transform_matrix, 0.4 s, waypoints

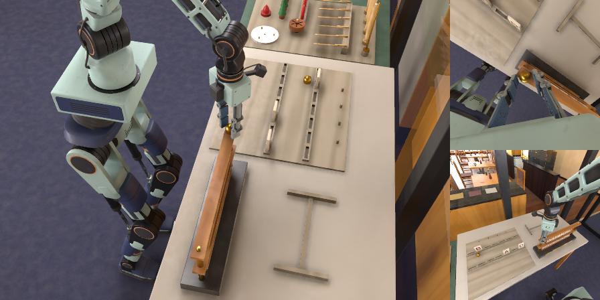R 394 -103 208, 0 0 -100, 76 -65 0, 38. Base. Camera 565 -934 1145, -14 62 -77, 98 22 0
matrix: 0.645 0.764 0.002 0.394 0.764 -0.645 0.000 -0.103 0.001 0.001 -1.000 0.208; gripper: 0.038
base: 0.000 0.000 0.000

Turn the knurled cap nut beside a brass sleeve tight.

matrix: -0.190 0.982 0.002 0.396 0.982 0.190 0.001 -0.104 0.001 0.002 -1.000 0.208
